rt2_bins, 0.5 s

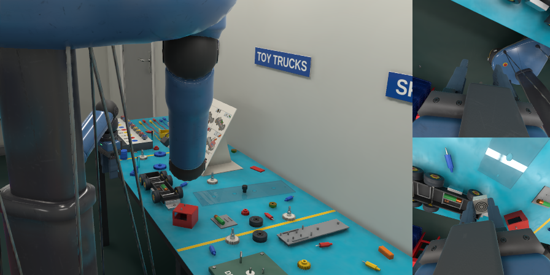R 546 -48 105, 1 0 -100, -27 -96 0, 27. L 486 211 93, 0 1 -100, -60 -80 -1, 52. Base. Camera -731 -493 668, 91 26 -31, 28 -96 1

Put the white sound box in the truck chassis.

0 128 128 128 128 128 128 253 128 128 128 128 128 128 113 153 218 104
